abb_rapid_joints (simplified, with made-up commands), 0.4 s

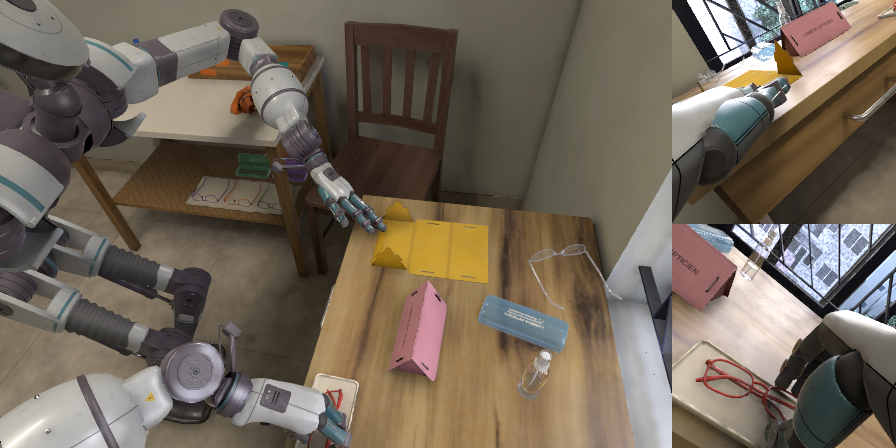R joints 94 87 -76 131 26 -58 73, 644 -425 786, 23 -11 -97, 96 -14 24, 36, tips 21 30 153, 30 85 154, 6 87 154. L joints 110 66 -101 124 36 -25 54, 637 130 710, 10 -31 -95, -79 55 -26, 35, tips 73 -128 91, 37 -177 119, 6 -189 126. Torso joints 291. Base. Camera 766 -667 1548, -12 69 -71, 99 8 -10
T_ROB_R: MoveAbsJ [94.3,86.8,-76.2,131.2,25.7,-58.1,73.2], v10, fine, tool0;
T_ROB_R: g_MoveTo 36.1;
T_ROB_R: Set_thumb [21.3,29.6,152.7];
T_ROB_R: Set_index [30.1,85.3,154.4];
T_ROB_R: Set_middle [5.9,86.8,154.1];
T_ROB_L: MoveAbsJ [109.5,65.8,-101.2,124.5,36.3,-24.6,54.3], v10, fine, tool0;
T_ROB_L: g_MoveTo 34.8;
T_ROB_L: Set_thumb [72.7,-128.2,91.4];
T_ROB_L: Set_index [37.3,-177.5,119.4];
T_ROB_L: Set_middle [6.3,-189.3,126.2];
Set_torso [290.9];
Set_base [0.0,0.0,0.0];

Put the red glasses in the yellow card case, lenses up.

T_ROB_R: MoveAbsJ [94.9,86.9,-75.5,131.4,27.1,-58.6,72.3], v20, fine, tool0;
T_ROB_R: g_MoveTo 20.5;
T_ROB_R: Set_thumb [21.4,35.7,152.2];
T_ROB_R: Set_index [30.0,80.9,154.5];
T_ROB_R: Set_middle [5.9,83.5,154.2];
T_ROB_L: MoveAbsJ [111.7,64.7,-103.5,123.6,41.2,-26.4,52.4], v30, fine, tool0;
T_ROB_L: g_MoveTo 19.9;
T_ROB_L: Set_thumb [72.3,-128.5,91.3];
T_ROB_L: Set_index [37.3,-176.7,119.4];
T_ROB_L: Set_middle [1.4,-170.1,144.0];
Set_base [0.1,0.0,0.0];
